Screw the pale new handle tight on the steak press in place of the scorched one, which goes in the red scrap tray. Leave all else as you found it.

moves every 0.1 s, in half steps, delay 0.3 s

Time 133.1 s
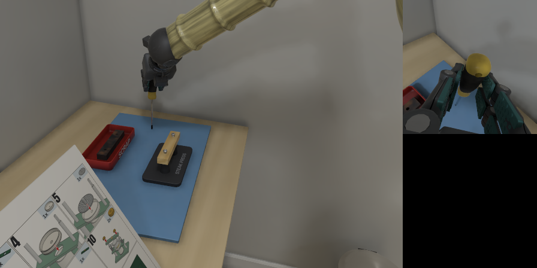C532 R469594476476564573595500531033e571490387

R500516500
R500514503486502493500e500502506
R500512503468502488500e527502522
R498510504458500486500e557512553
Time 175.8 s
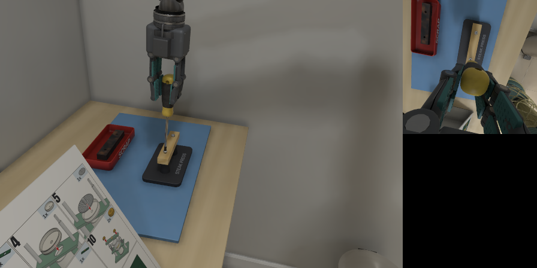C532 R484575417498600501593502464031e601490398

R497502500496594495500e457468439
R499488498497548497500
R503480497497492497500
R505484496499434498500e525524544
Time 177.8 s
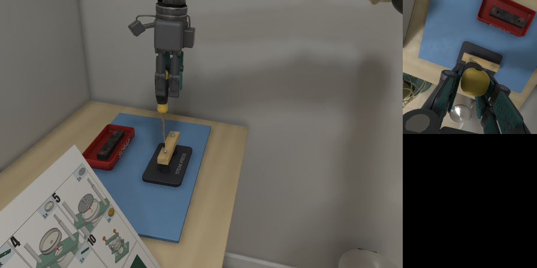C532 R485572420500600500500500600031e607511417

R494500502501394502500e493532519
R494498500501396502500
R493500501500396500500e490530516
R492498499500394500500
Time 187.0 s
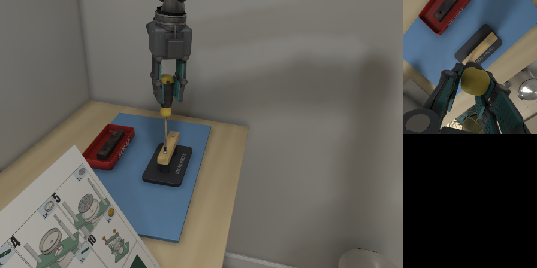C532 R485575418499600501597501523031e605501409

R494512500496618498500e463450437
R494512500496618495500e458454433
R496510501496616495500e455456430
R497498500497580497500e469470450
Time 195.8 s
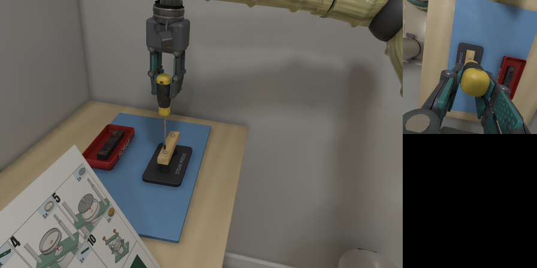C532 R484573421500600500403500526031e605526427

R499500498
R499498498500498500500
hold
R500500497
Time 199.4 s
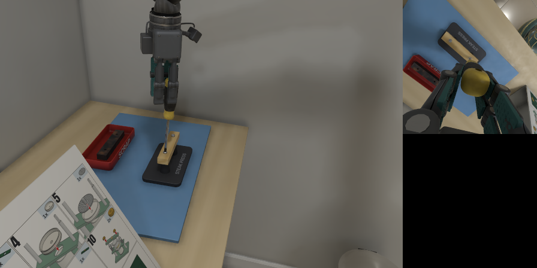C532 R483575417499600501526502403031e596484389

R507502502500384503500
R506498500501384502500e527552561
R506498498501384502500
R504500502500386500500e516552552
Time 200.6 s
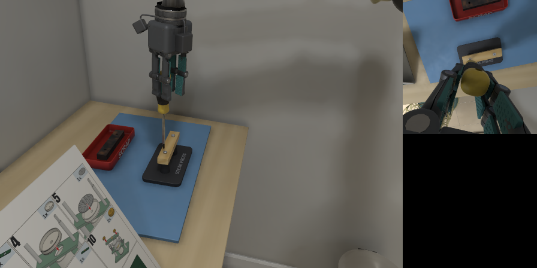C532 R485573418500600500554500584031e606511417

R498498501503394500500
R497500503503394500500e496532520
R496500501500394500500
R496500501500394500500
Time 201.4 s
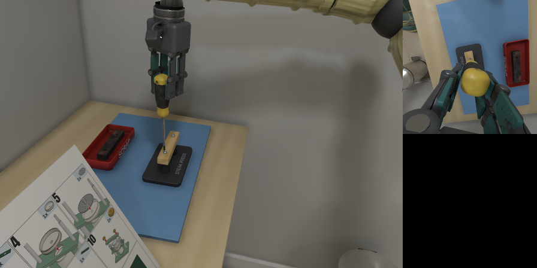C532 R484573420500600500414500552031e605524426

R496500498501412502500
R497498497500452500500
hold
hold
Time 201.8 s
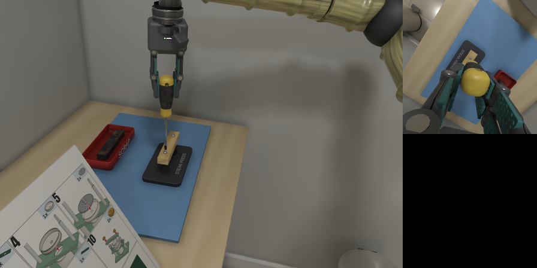C532 R483574420500600500401500485031e604530429

R498504501
R497508503e498510504
R498516501
R500520500500506500500
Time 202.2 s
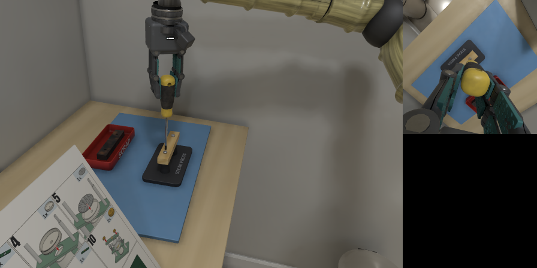C532 R483574420500600500407500464031e603530429

R502514499500542500500
R503516497499582498500e506490495
R502518499497602500500e506488495
R503518500497606500500e508486493
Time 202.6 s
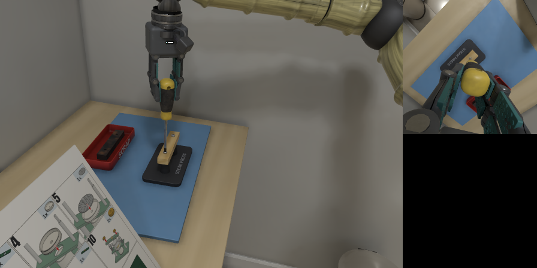C532 R483576420499600500405500470031e603532430

R502518499497604500500e508484491
R502518499500606500500e506482489
R502518499500606500500e506480489
R503516500500606500500e506478489
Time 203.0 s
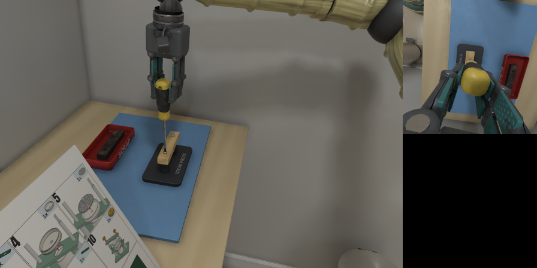C532 R484576420500600500409500542031e604528428

R503516500499606498500e508478488
R503518497499606498500e505474485
R502518496499604498500e503470482
R502518496499606498500e501470480
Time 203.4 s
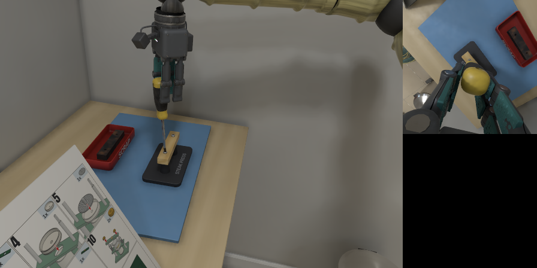C532 R485576420499600500466500594031e606523425

R502518496497598497500e497472481
R502516496496580495500e494476484
R500516497496558495500e494482487
R500518500497538497500e493490492
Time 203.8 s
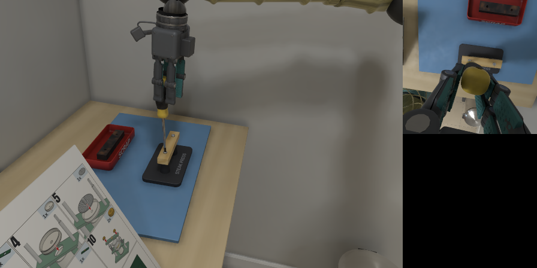C532 R485576419498600501541500591031e607516421

R501518502500522497500e496494495
Re495498497
hold
hold
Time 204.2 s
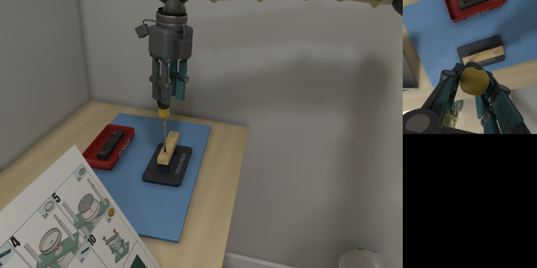C532 R485576418498600499569502572032e607512418

R500518503
R500514503502502496504
R500510503502496496500
R501500504505494496500
R500484503505496496500
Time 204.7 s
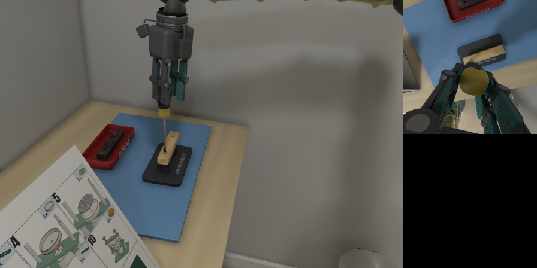C532 R485576418498600499570502571032e607512418

R503468519503494495500
R509456550499484493500e491502502
R512468580494478490500e483520514
R510494603488476484500e463526516
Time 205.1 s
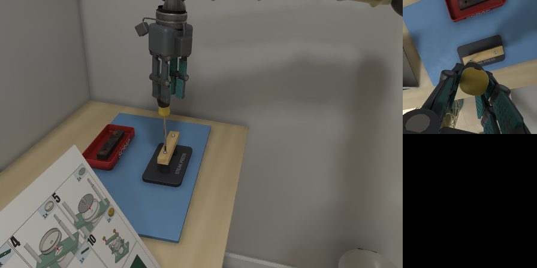C532 R485574419500600499568501574032e607512418

R503516606489476481500e445528513
R499530602490476479500e434530513
R500542598490474479500e427534511
R499550596492474478500e420538509
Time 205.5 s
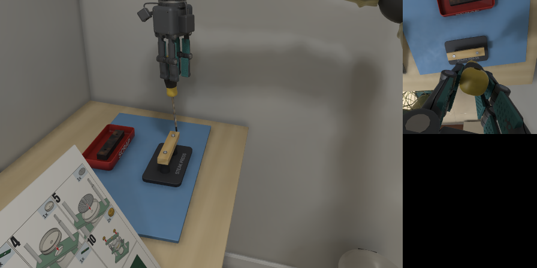C532 R487569437510599493555501584032e603515420

R498556595493474477500e408530498
R497560590492474475500e394518481
R497560588495474476500e388524475
R497562585497472476500e390538477
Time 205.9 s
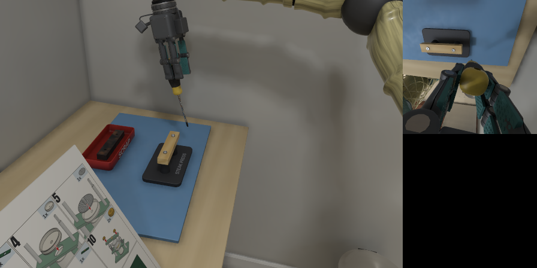C532 R487578459527596488538501592032e587522422

R498564568499476480500e408542482
R499558535501486489500
R489546509
R472536498
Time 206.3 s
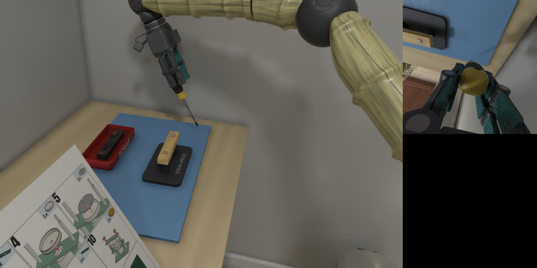C532 R487591478546588490520501598032e564529418

R453542498500500500500
R451550505
R458550507
R461550504
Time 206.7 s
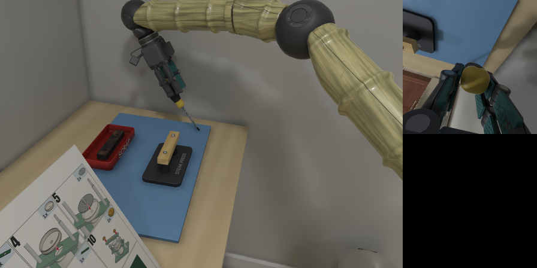C532 R482601480550587492516500599032e554536416

R464554502
R471556504
R477554504
R483550502
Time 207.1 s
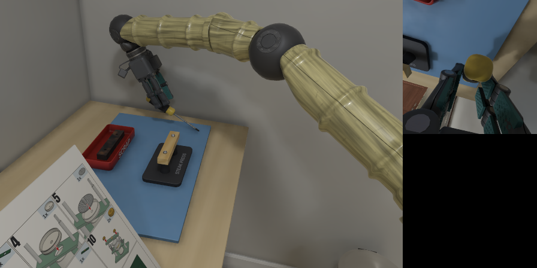C532 R473612482549586491516501599032e542547415

R487544501
R493532501
R497522500
R499508498501500502500
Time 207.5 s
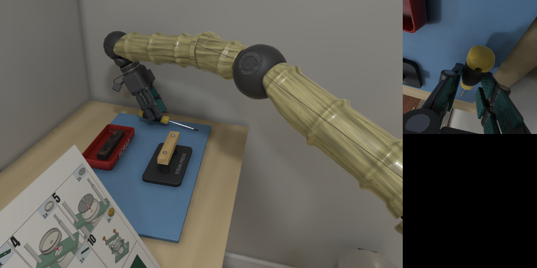C532 R469624482550586491516501599032e535558413

hold
hold
R500504500500500500538
hold
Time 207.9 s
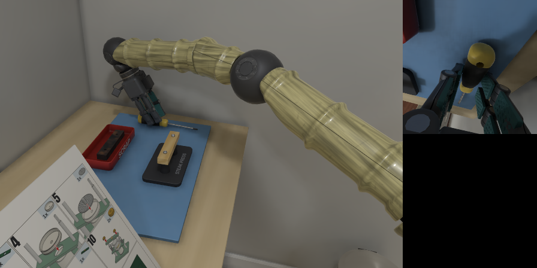C532 R468628482549587492516500599032e533561413

hold
R500496497
hold
hold
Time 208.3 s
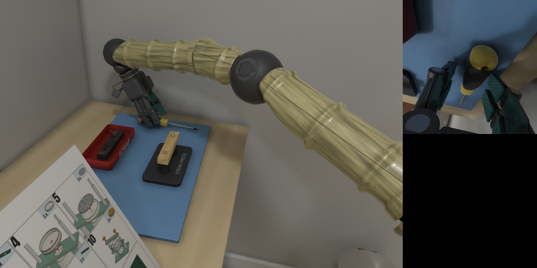C532 R468628483549587492516500599055e533561413

R497490500
R493468501
R494446500500500503500
R505426496501500510500e536444511
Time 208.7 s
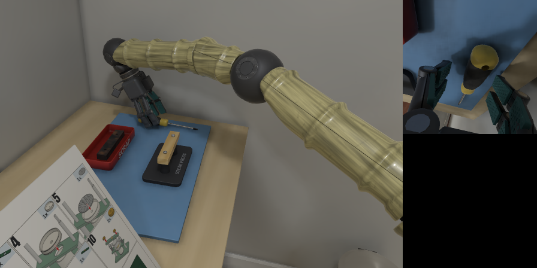C532 R468628482549587492516500599070e534561413

R516414497503500516500
R519410497503500519500
R513418494503500516500
R510428496502500514500
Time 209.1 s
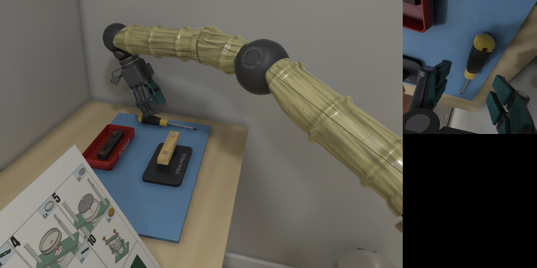C532 R468616483545589492516500599070e536555413

R509442498501500513500
R509458498501502510500
R506474498
R502484499501500502500
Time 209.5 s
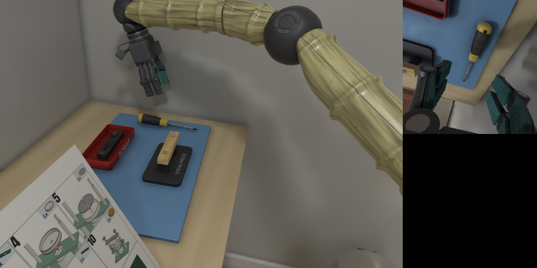C532 R471599482534594495516500599070e548539415

R499492498
hold
hold
hold
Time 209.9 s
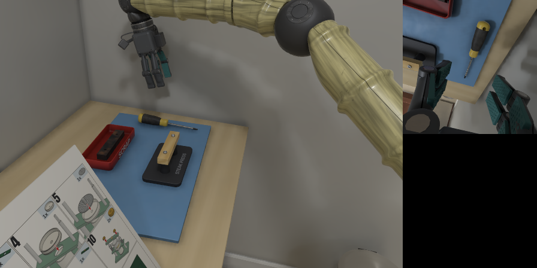C532 R472594482531595495516500599070e553534415

hold
hold
hold
hold
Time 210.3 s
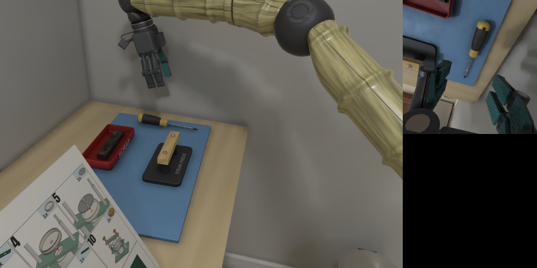C532 R472594482531595495516500599070e553534415

hold
hold
hold
hold
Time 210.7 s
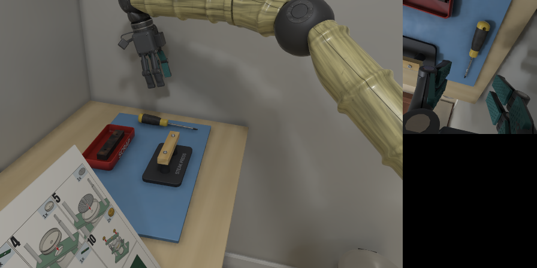C532 R472594482531595495516500599070e553534415

done
